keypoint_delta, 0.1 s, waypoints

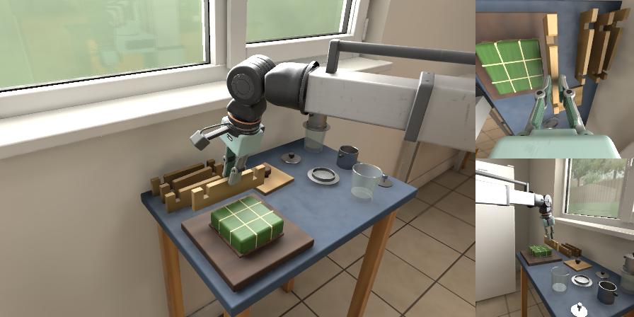R -6 365 588, -15 97 20, -57 -25 78, 11. Base. Camera 492, 1 48 88, 100 -2 0

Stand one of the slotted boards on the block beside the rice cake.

R533483466493496508506502490 B499500500
